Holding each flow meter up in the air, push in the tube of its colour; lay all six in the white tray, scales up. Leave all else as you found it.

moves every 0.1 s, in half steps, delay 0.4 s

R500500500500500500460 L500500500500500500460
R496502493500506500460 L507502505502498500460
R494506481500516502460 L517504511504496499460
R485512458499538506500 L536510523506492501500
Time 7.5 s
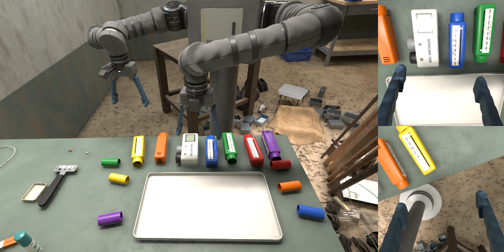C536 R438611442500600500403500523124e395561512 L505618395500600500597500477124e586537404

R477520433498562511460 L557516537510488500460
R468528409497584513476 L577522551516484499464
R462534392495598515500 L591526562520482498500
R458536382491606516500e540502411 L599528566522480497500
R457536378490610519500e547504408 L601530568522480497500
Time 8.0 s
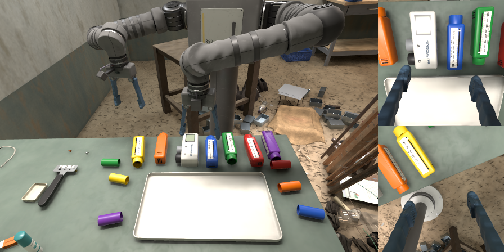C536 R437612440499600500405499530084e396561511 L507618397500600501598500478095e588538404

R457538378485612518500 L593538561520480498500
R455540379483610518500 L579550554516484497500
R460550392483598518500 L558560539512488497500
R466562411485580516500 L534562525508492498500
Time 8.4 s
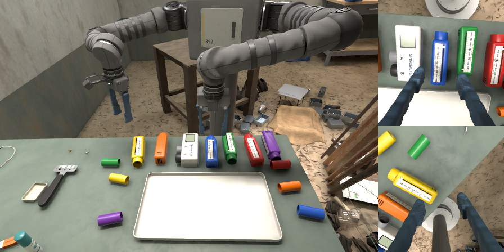C536 R431616424492600501430494571060e400561499 L520622405500599510599501487059e601541403

R476572438488556511500 L519552512
R486576462492534508500 L507536505
R492562481
R499544494 L500508500
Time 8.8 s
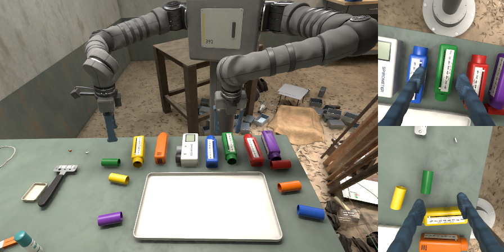C536 R424623406484599502482495598060e409561484 L533629414500598519600501497059e614546405

R500524498
hold
hold
hold
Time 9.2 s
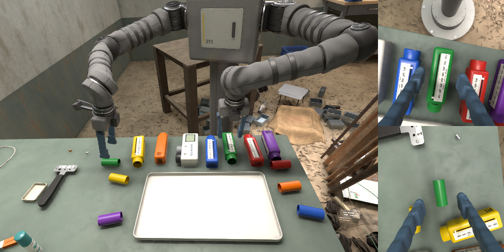C536 R421634398480598503508499600060e415567477 L535636415500598521600500499059e616550405

hold
R498510500 L500508500
R498522500 L500520502
R497542503 L500540502
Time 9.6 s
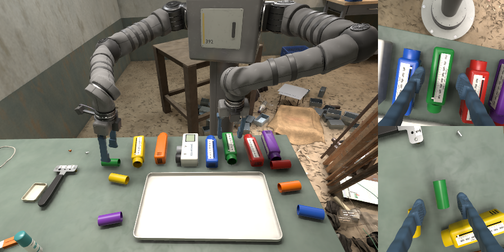C536 R421636398479598502508500600060e415567477 L535636415500598521600500499059e616550405

R497556503 L501556504
R496562501498500500500 L501562504500502498500
R496562501 L501562504
R498548500 L498546502
R498532500 L500532502500500500500
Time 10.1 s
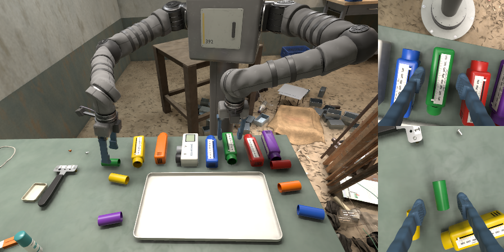C536 R421639398479598502508500600060e416569478 L535638415500598521600500499059e615552405

R498516500 L500516502
hold
hold
R500502500500500500460 L500502500500500500471
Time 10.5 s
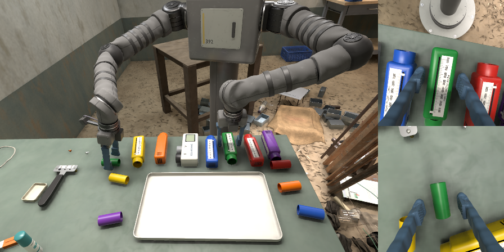C536 R420648398479598502508500600060e417574478 L535648416501598521600499498059e613557405

R500502500500500500460
R500500500500500500460
R500500500
R500500500500500500462
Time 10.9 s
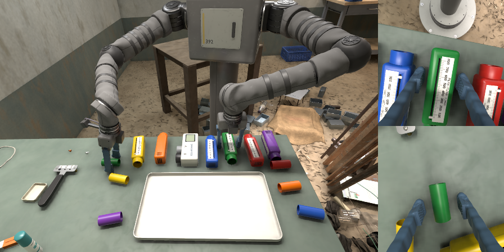C536 R420650398479598501508500600060e417575478 L535650416501598521600499498059e613558405

hold
R500500500
hold
hold
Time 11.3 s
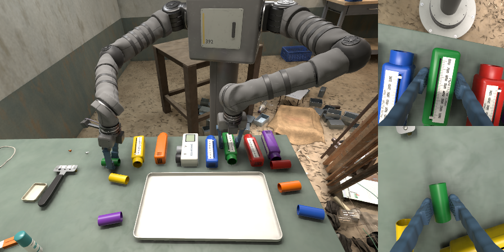C536 R420651398479598501508500600029e417575478 L535650416501598521600499498044e613558405

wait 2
R500486500 L500486500
R500468500 L500470500
R500438500 L500438500
R502410500500500498500 L500412500
R508388498500498498500 L497390495500494500500
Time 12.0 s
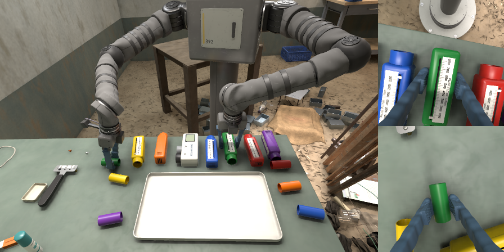C536 R420651398479598501508500600028e417575478 L535650416501598521600499498043e613558405

R520382498499494494500 L495382489498486498500
R550398493494484491500 L488390474495468495500
R586422489490474484500 L480404455492446492500
R624450485483464479500 L470424437488424490500
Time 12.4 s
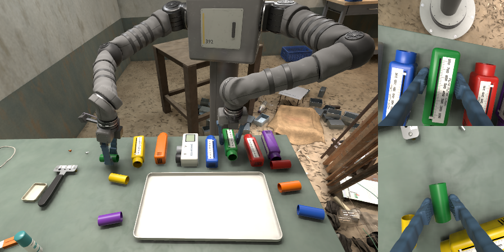C536 R420643398479598501508501600028e416571479 L535643416501598521600500498043e615554405

R650470483478456474500 L462440420483406489500
R666482482473452471500 L458450413482396492500
R675488484469448472500e508548507 L456458409482390494500
R677488484467448472500e513556505 L455462407481388498500
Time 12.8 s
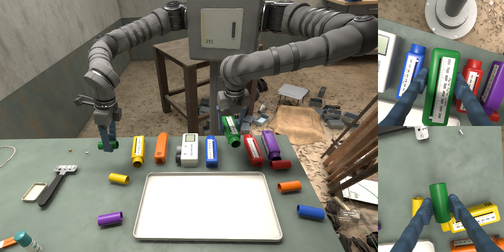C536 R426627397483598496501504600028e413564479 L534625413500598518599498512043e616545405

R679488485464448475500e519562502 L455468407482388500500
R677486488462450478500e524564499 L455474406482388504500
R678486490458450478500 L455480406483388508500
R678486491457450481500 L457486405484388510500
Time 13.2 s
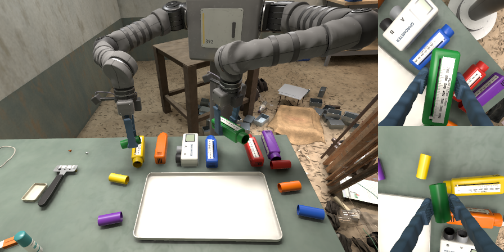C536 R450623394499598482478518596028e413567480 L528617400498600509580496561043e611541404

R679486493453452482500 L455490407485388514500
R677484496451452484500 L457498407485388516500
R676484500449454484500 L455502407486388519500e458536497
R659482498450458486500 L457508407487388523500
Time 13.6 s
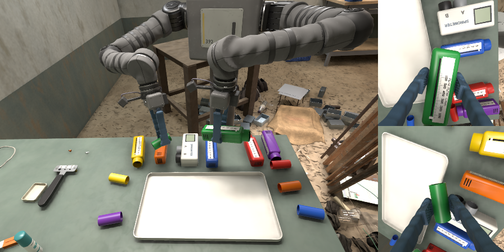C536 R478621392518592465457539581028e417576480 L520612386495600498531503595043e605541404

R638484494453464490500 L456510409487392525500
R597486483461474492500 L461512416489400525500
R558490473474482493500 L466512428491414524500
R522494471485490497500 L474510446492436518500
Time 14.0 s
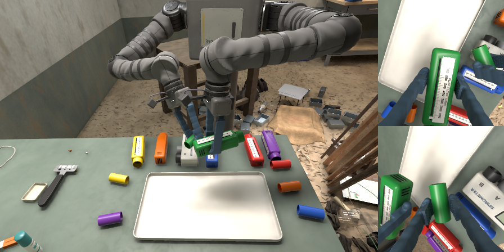C536 R506619391536579451443560556028e423587478 L514611371492599487471511595043e599544403

R505496476 L484508465495458513500
R499498486
hold
hold
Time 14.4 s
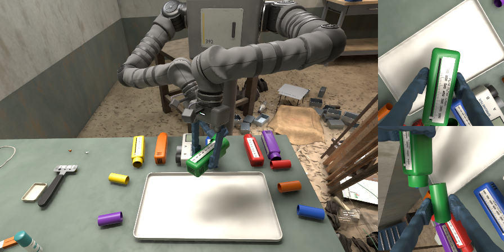C536 R524616389548566442439572531028e431596478 L507613358490597477424508564043e592550403

hold
hold
R497500497
R496502493498502500500
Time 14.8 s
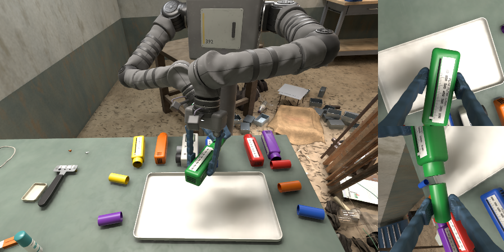C536 R524616386550564441438574528028e431596477 L505614354489596473413504549043e589552403

R493502487
R492500483
R492500481498502500500
R492498483
R493498487498500500500
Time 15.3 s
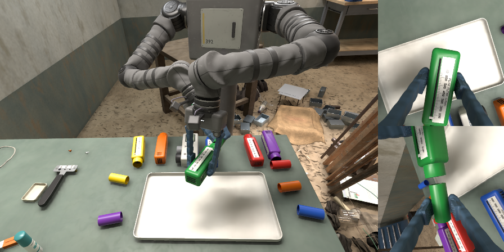C536 R524616385549564441438574528028e431596477 L505614354489596473413504549043e589552403

hold
R497500495
L500500500
hold
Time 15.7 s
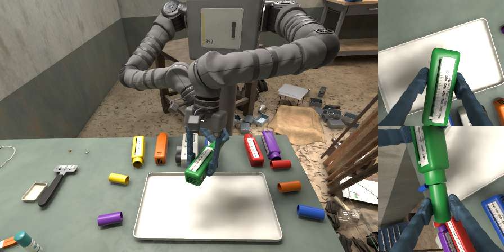C536 R523616382549563440438574527028e432596477 L505614354489596473413504549043e589552403

hold
R497500495
R493498487
R489498480
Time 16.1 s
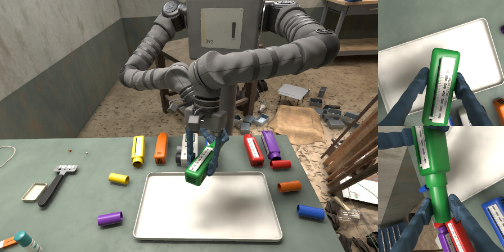C536 R522616381549563440438574527028e432596477 L505614354489596473413504549043e589552403

R487498476 L500500500500500500500
R484496475
R484496475
R485496479
R485498479
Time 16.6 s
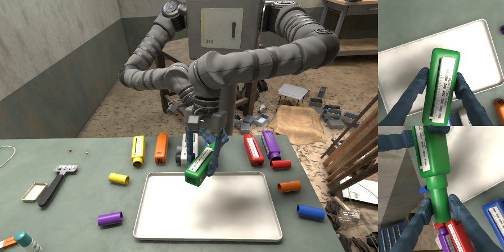C536 R521616380549563440438574527028e432595476 L505614353489595472413504549043e589552403

L502502510
R489498486
hold
hold
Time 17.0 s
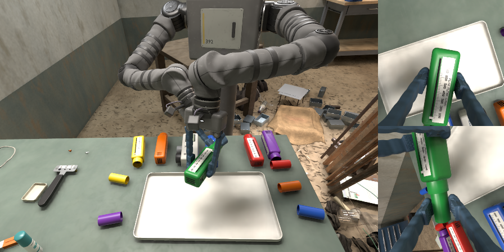C536 R520615377550563440438574527028e432594475 L505613352488595471413504549043e589552403

hold
R493500497
R497500503
R500502508
R505502511
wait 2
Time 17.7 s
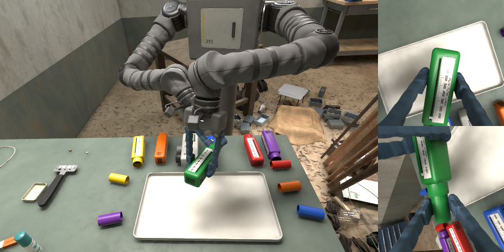C536 R520615377550563440438574527028e432594475 L504613352488595471413504549043e589552403

hold
hold
R501500504500500500519
hold
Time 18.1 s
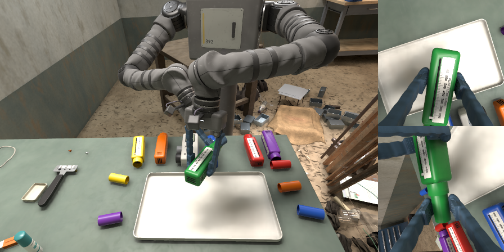C536 R520615378549563440438574527028e432595476 L505614354489595472413504549043e590552403

hold
hold
hold
hold
R501498506
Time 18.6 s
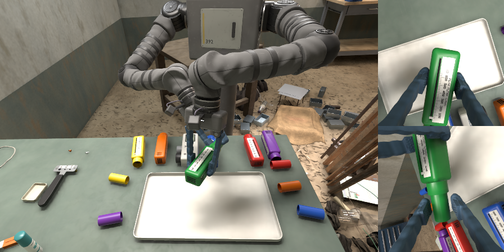C536 R521616379549563440438574527047e432595476 L505614353489595472413504549043e590552403

R500492516
R499486535 L503502497500496500500
R497478552 L507508492502490500500
R496478558 L520520477506474501500
R497480550 L534536460510454500500
R499486535 L545554445513440501500
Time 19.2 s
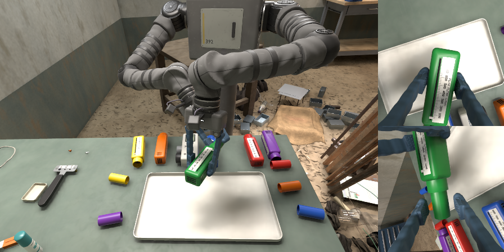C536 R521615380549563440438574527048e432595476 L505614353489595472413504549043e589552403

R500492518 L550572440513432501500
L546584447510440500500
L533586462506456501500
L520576477502474500500
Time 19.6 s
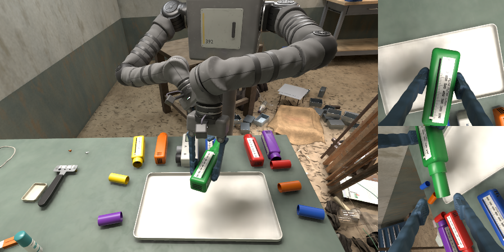C536 R520612388549563439438574527048e428595480 L508617350493596474407502535043e588553403

L508554490
L503532495
hold
hold
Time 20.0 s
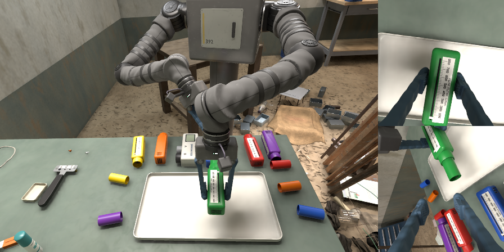C536 R520611390549563440438574527048e427595480 L515630342500598479400501506043e582559405

L500502500
hold
hold
L500508500
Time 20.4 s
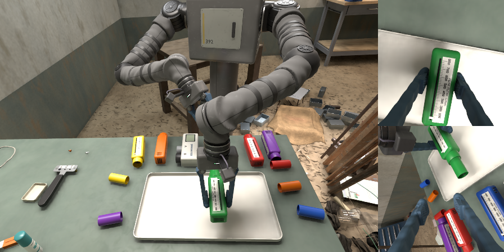C536 R520611390549563440438574527048e427595480 L515635341500598479400501502043e581563405

L500520500
L500540500502502500500
L500556500
L500562500
L498558500500502502500
L500544500
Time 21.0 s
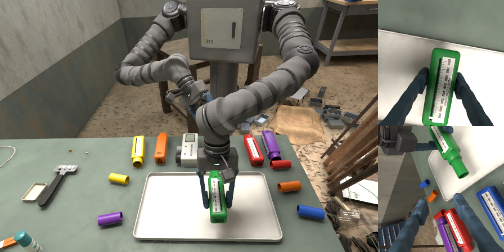C536 R520611390549563440438574527048e427595480 L515636341500598479400501502043e581563405

L500530500500500502510
L500516500500500500508
hold
hold
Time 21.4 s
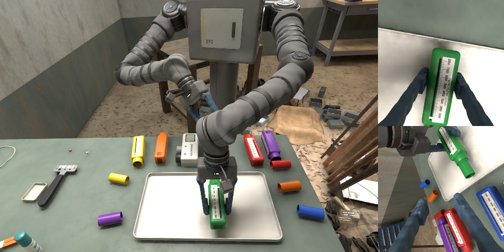C536 R520611390549563440438574527048e427595480 L515645341500598480400501503043e578568407

hold
hold
hold
hold
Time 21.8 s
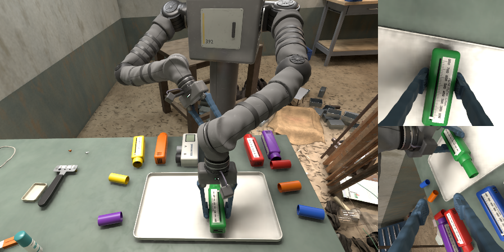C536 R520611390549563440438574527048e427595480 L515649341500598480400501504047e578570407

R500502500498494509518 L500486500
R502504500496484517500 L500470500
R504506501489468533500 L500438500
R504510501484452547500 L502412500500500500508
R505512503480436560500 L508392498500496502500
R505514505480426566500 L518392500500490502500
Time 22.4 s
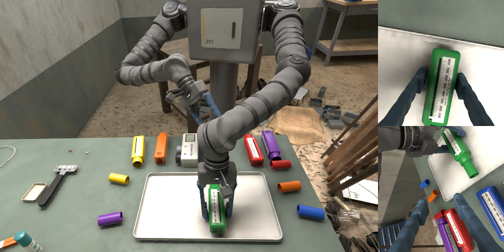C536 R520611390549564440437573526048e427594480 L515648341500598480400501504051e578569407

R503514505480420568500 L541410501503478505500
R504514507480416568500 L567436499506464507500
R502514508482412565500 L592464498510450508500e580492493
R502514510483408563500 L608484499510442510500
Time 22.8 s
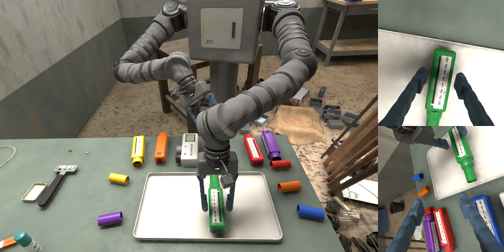C536 R521613390546571446417556501066e427586474 L516635341500598479400500503051e582561405

R498514511484406559500 L616494499512436510500
R499514513485402554500 L622498498510434510500
R497514513489400552500 L622500498512434510500
R497514515490400549500e538476469 L623500500512434508500
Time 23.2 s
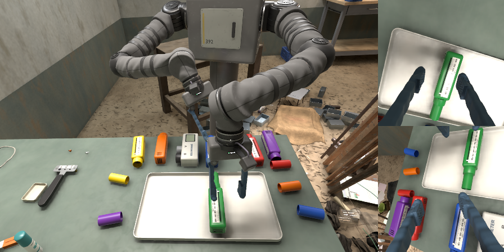C536 R522615391540581458412521457066e430577467 L526625341500598482401497484059e594558403

R495514515493398544500 L622502498511434506500
R495514515494396540500 L623502500511434506500
R493512516498394535500 L624502497511432504500
R493514516499394533500 L625500499511432504500
